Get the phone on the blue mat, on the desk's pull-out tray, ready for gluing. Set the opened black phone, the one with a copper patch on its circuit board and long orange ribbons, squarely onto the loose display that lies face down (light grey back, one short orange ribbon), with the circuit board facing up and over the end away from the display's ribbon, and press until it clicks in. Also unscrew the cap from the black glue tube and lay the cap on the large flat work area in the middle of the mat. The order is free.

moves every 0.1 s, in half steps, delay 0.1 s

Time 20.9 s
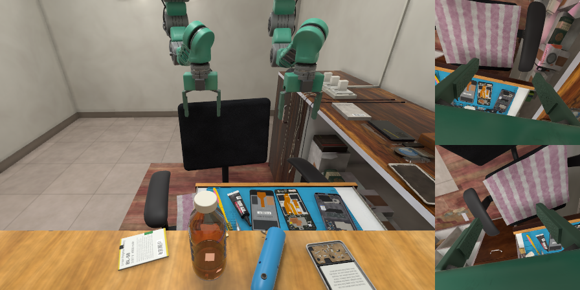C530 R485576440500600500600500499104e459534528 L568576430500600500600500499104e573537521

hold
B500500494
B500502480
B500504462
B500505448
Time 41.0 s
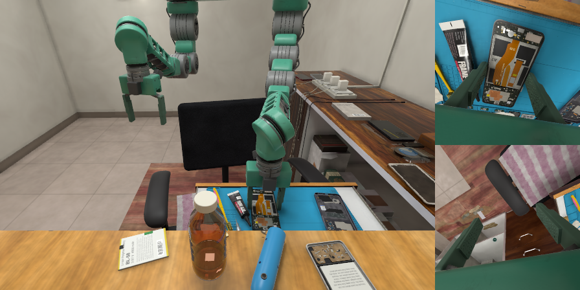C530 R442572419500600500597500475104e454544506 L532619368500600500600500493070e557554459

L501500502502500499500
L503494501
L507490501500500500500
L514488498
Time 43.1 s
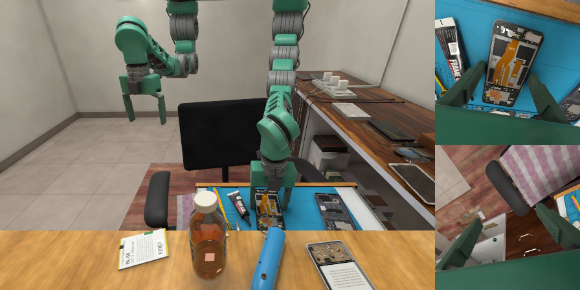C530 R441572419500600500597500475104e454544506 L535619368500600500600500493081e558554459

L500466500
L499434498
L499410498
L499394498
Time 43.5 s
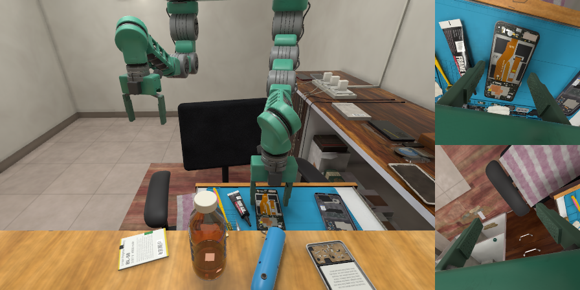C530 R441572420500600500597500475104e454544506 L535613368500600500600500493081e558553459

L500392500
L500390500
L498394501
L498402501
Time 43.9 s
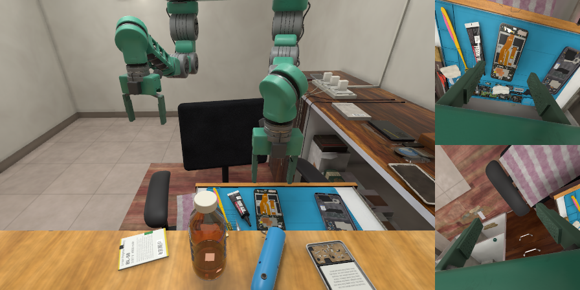C530 R441572419500600500597500475104e454544506 L535592368500600500600500493081e558548458

L498418501
L500448500
hold
hold
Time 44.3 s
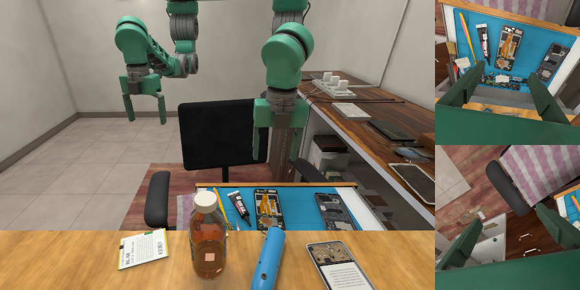C530 R441572419500600500597500475104e454544506 L534576368500600500600500493081e557540455

hold
B499504505
B497515519
B493530537
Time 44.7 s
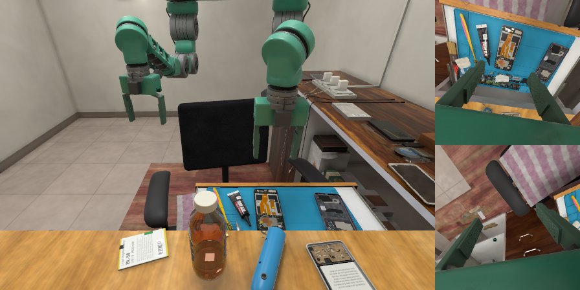C530 R442572419500600500597500476104e455544506 L535576368500600500600500493081e558540455

B491540549
B493541550
B496532539
B498516520
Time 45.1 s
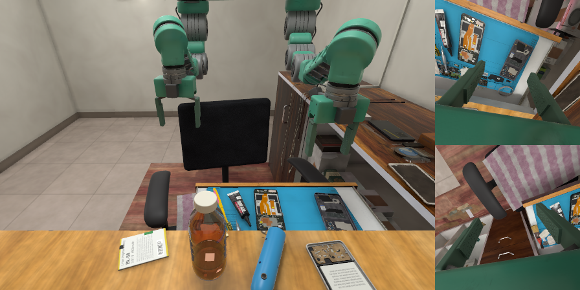C530 R474572410500600500599500489104e474544498 L573576371501600500600499506081e583540461

hold
hold
hold
hold
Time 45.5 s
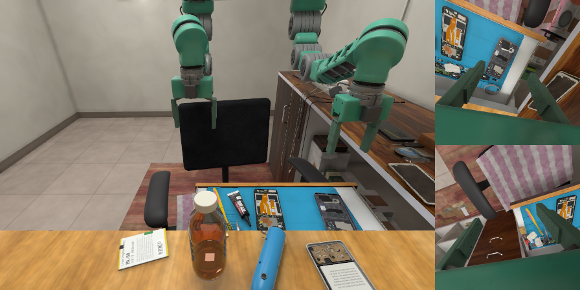C530 R481572408500600500600500492104e480544496 L581576373500600500600500509081e590540463

hold
hold
hold
hold
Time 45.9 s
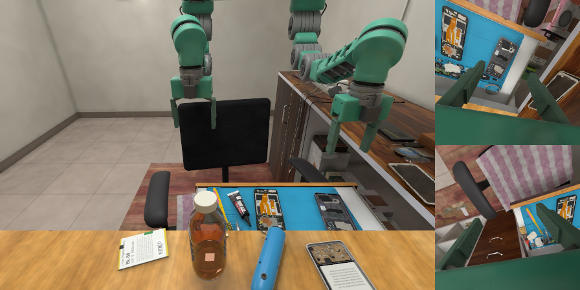C530 R481572408500600500600500492104e479544496 L582576373500600500600500509081e590540463

hold
R505502493498486501489 L498492501500514500494
R510504484497468499478e505490496 L496482502498534501488e500496500
R523510469494440501500 L496466500497564499500
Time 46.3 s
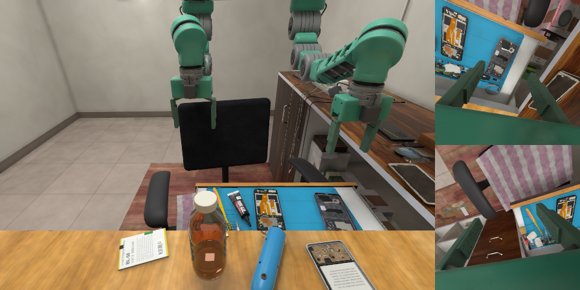C530 R482572408500600500600500495104e480544496 L582575373500600500600500507081e590539463

R531512458492418502467 L494454501496588497482
R538518451490402503500 L492444502496606497500
R541516447488396503471 L493440503496612497481
R540516445487392506500 L493438503497616495500
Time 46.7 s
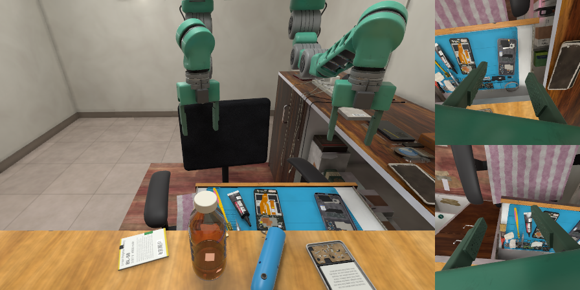C530 R487574401500600495590502543080e481543493 L581567373501600498589498455068e589535463

R542516444486390509478 L491438504497616495492
R540516445486392509500 L491438504497616495500
R540516445487394511485 L492438502497616493493
R541516447486394513500 L493438503496616491500
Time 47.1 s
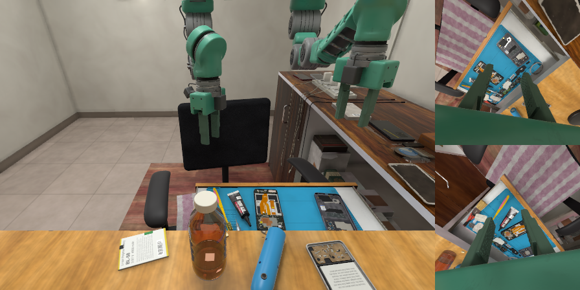C530 R495578390502599488538510592049e484542488 L579555374501600495532495406051e588526465

R541516447485392514492 L491438504497616490493
R539522448484392517500e508498489 L491440504497616490500e496452506
R539528448484392517500e509502491 L490438503497616490493e496462500
R538542449484394521500 L492440502498616487500e495470498
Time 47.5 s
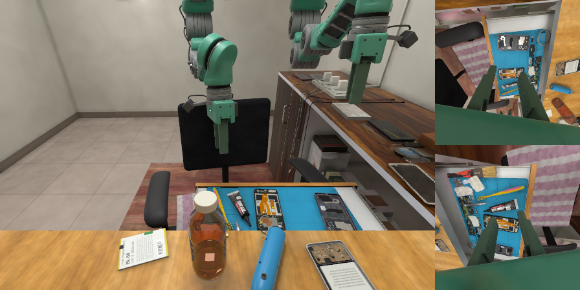C530 R503581380504598481467519592036e487539483 L577543374502600491456493411040e588516467

R535554452484396521500 L493438503498614487493
R534566455483396524500 L491438504498616486500e496466500
R533572458483396524500e509502482 L493440503498616486496e495474498
R531572458482398527500e511506481 L490442503498612486500e494474496
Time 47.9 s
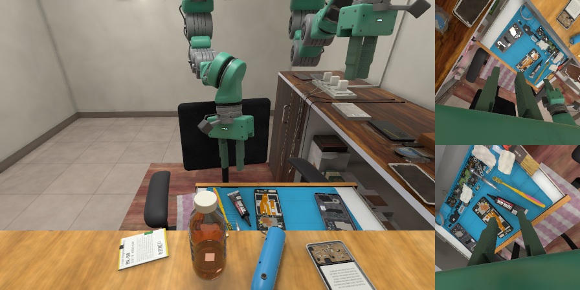C530 R510591370506596474413518546036e490539479 L576531375502599488406498467028e587509467

R529562459483406524500e511502481 L492442502498602486500e496464500
R523554469485426520500 L494458501498582487500e497470504
R515536480489450514500 L496470502500556491500e498478501
R506518490493476508500 L498486501500528496500e499490498
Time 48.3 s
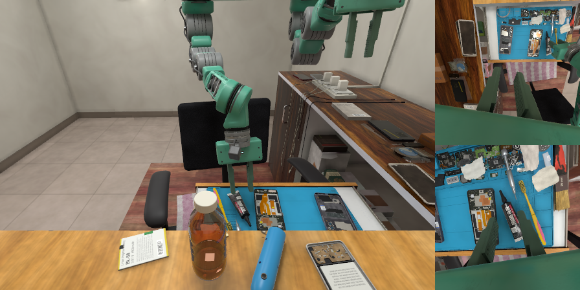C530 R516603363509595469401504485036e492539475 L574521375502599485406507534026e586503467

Le499498498
R500500500500498500500 L500500500500502500500
R500500500 L501500502
hold
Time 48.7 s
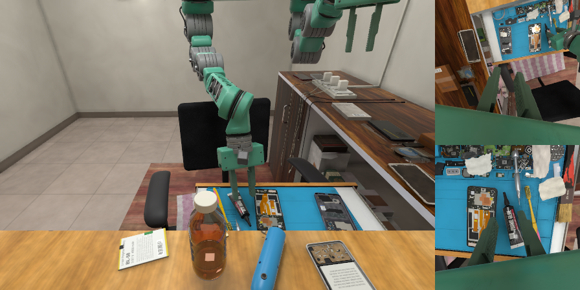C530 R517606362509594467404500474036e492540475 L574519375502599485411509545026e585502467

hold
R500518500
R499536498
R497550499
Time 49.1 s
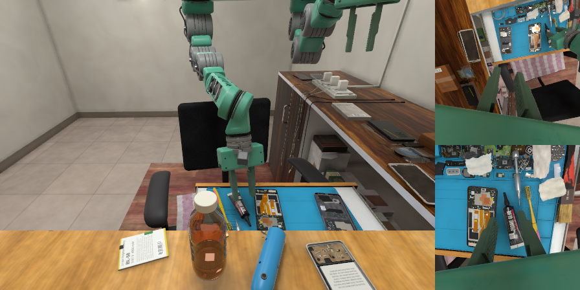C530 R517606361509594467404500473036e492539474 L574519376502599485411509545026e586502467

R497550499
R500546500
R501538502500500500496
R500528500
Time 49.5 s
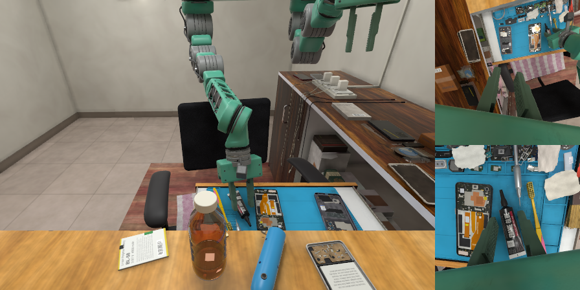C530 R516616361509594467404500473036e492541473 L574519376502599485411509545026e586502467

R500522500
R500514500
hold
hold
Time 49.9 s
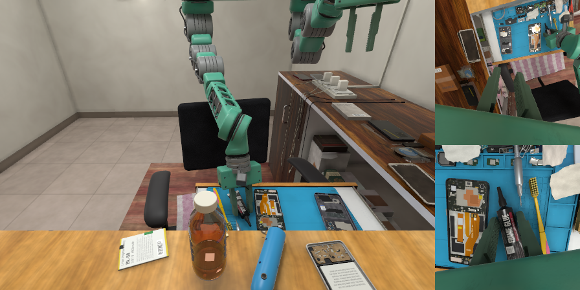C530 R516620361509594467404500473032e492542473 L574519376502599485411509545026e586502467

R500502500500500500490
hold
hold
hold
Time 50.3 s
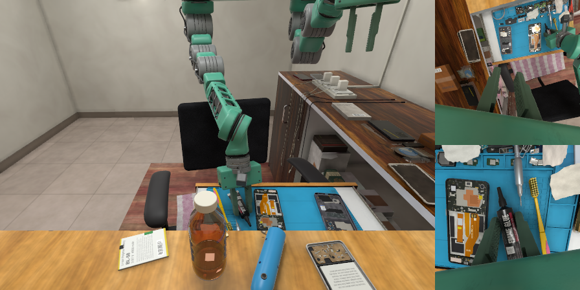C530 R516621361509594467404500473028e492542473 L574519376502599485411509545026e586502467

R500500500500500500492
hold
hold
hold
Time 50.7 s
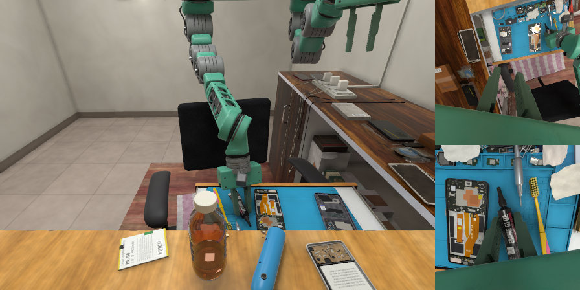C530 R516621361509594467404500473024e492542473 L574519376502599485411509545026e586502467

R500496500500500500506
R500490500
R502480499
R502472499
R500474500
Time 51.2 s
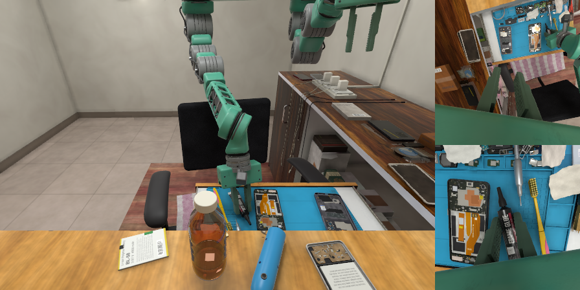C530 R516619361509594467404500473024e492542473 L574519376502599485411509545026e586502467

hold
Re498512505
hold
hold
